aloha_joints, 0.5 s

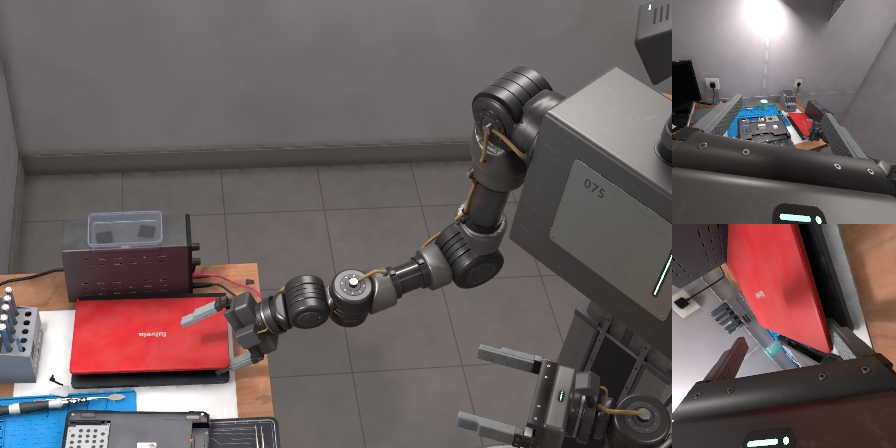R joints -8 3 20 96 14 -33 -65, 467 -518 825, 68 -51 -53, -21 56 -80, 108. L joints 45 36 -44 142 -35 -33 -104, 441 15 1254, 47 -88 -7, -88 -47 -6, 110. Torso joints 861. Camera 1220 431 2430, -52 -46 -72, -72 69 8
[0.779, 0.623, -0.767, 2.477, -0.605, -0.577, -1.811, 1.00, -0.142, 0.051, 0.350, 1.671, 0.244, -0.572, -1.131, 0.98, 0.861]

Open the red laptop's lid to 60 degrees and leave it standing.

[0.789, 0.611, -0.774, 2.462, -0.611, -0.579, -1.809, 1.00, 0.001, 0.097, 0.473, 1.583, 0.082, -0.963, -0.968, 1.00, 0.860]
